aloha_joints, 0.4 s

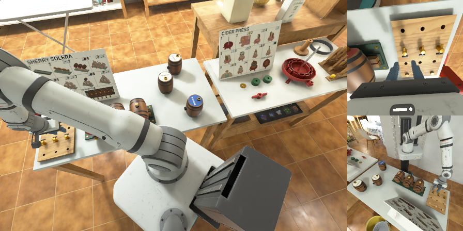R joints -21 52 95 -23 28 81, 627 178 95, 17 -14 -98, 63 77 0, 34. Torso joints 600. Base. Head -55 61. Camera -39 96 833, 28 -40 -87, -82 -57 0
[-0.375, 0.910, 1.666, -0.410, 0.493, 1.415, 0.31, 0.600, 0.000, 0.000, 0.000, -0.960, 1.064]

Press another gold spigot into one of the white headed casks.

[-0.376, 0.951, 1.654, -0.423, 0.467, 1.434, 0.31, 0.600, 0.000, 0.000, 0.000, -0.960, 1.064]
